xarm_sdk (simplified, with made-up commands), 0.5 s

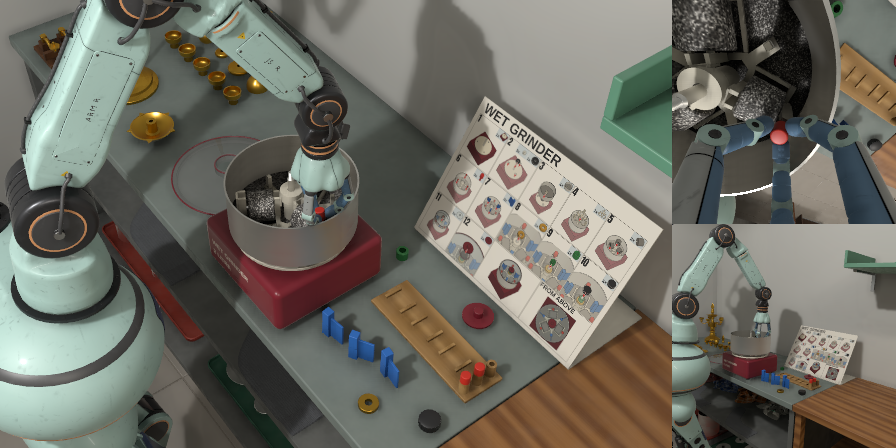R 390 -109 221, 1 1 -100, -1 -100 -1, 15, tips 0 -20 147, 12 3 145, -12 3 144. Base. Camera -258 -1009 1365, 41 55 -73, 80 -60 0
arm.set_servo_cartesian([389.9, -108.6, 221.2, -179.6, -0.7, -0.8])
arm.set_gripper_position(87)
arm.move_thumb(0.0, -20.5, 146.7)
arm.move_index(12.2, 3.2, 144.5)
arm.move_middle(-12.2, 3.5, 144.3)
base.move(0.0, 0.0, 0.0)

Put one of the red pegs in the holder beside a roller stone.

arm.set_servo_cartesian([389.5, -108.8, 234.8, -181.3, -0.2, -0.7])
arm.set_gripper_position(126)
arm.move_thumb(0.0, -20.1, 146.3)
arm.move_index(16.2, 9.0, 145.7)
arm.move_middle(-16.1, 9.0, 145.5)
